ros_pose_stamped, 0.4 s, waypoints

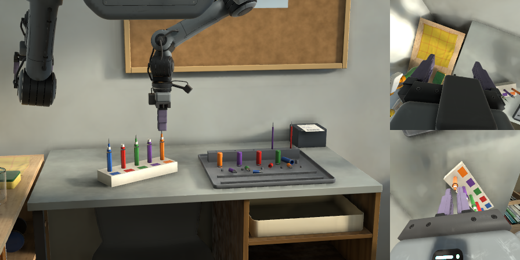R 400 -59 156, 1 2 -100, -100 -2 -1, 15. L 466 368 326, 40 19 -90, 17 -98 -12, 94. Base. Camera -1459 81 579, 96 -13 -23, -14 -99 0
right_pose: {position: {x: 0.4004, y: -0.0593, z: 0.1559}, orientation: {x: -0.713, y: 0.701, z: 0.003, w: 0.010}}
right_gripper: {position: 0.0147}
left_pose: {position: {x: 0.4662, y: 0.3684, z: 0.3263}, orientation: {x: -0.971, y: -0.071, z: -0.212, w: 0.080}}
left_gripper: {position: 0.0940}
base: {forward: 0.0000, left: 0.0000, turn_left: 0.000}

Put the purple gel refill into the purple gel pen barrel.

right_pose: {position: {x: 0.4267, y: -0.2102, z: 0.1809}, orientation: {x: -0.713, y: 0.701, z: 0.000, w: 0.006}}
left_pose: {position: {x: 0.4662, y: 0.3681, z: 0.3262}, orientation: {x: -0.971, y: -0.070, z: -0.213, w: 0.081}}
base: {forward: 0.0000, left: 0.0001, turn_left: 0.000}
